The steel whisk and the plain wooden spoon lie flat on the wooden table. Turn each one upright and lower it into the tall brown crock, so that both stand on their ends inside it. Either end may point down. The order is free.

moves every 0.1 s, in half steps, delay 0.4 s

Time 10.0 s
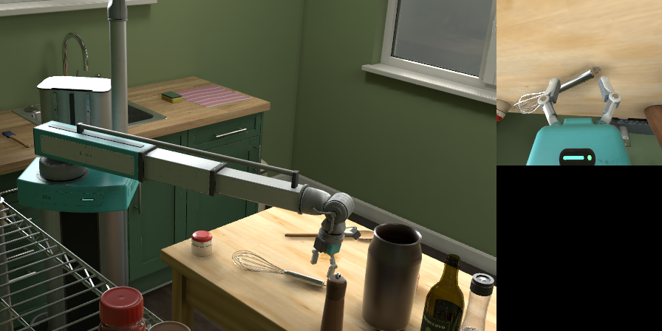C522 R561737658485599506545513411057e546689664

R499498492489564509500
R500500494492546505500
R498500496496524502500
R500500498
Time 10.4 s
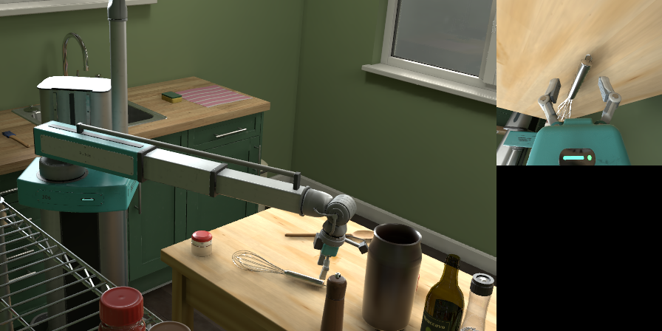C522 R561737655482598507483504401057e547689662

hold
hold
hold
R500510500e500510500
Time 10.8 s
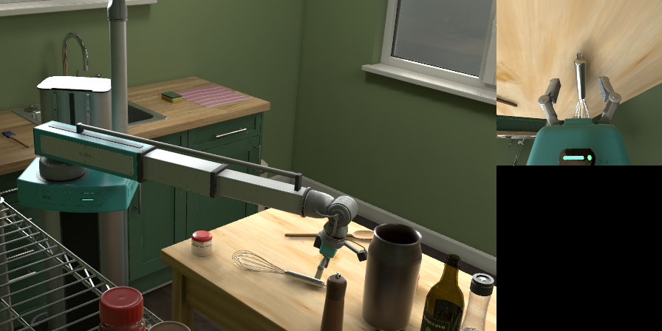C522 R561737654481598508462500407057e548689661

R500526500e500526500
R500538500e500538500
R500540500e500540500
R500530500e500530500
hold
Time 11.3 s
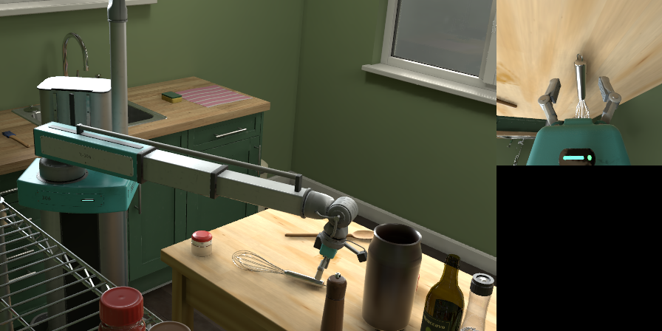C522 R561739654481598508463500407057e548692661

hold
hold
hold
hold
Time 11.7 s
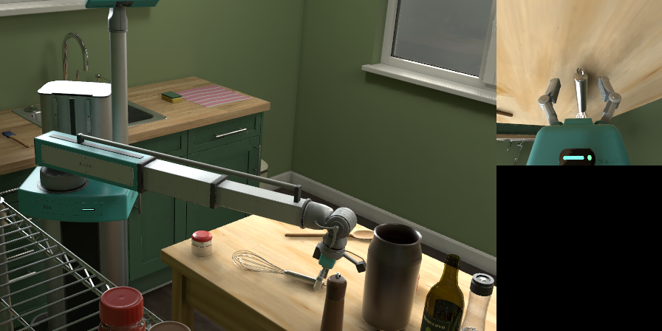C522 R561746654481598508463500407057e548698661

R496500498
R494500494500502500460
R494500494500502500460
R498500498500502500460
R500500502500500500460
